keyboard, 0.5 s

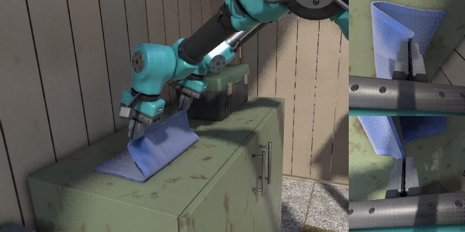R 17 254 999, -31 94 16, -83 -35 44, 3. L -113 254 756, -30 94 17, -83 -34 44, 3. Camera 381, -2 28 96, 100 7 0

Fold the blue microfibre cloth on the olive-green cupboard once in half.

R> a52 f28 w28 j1 x3 L> a52 f29 w27 j1 x3
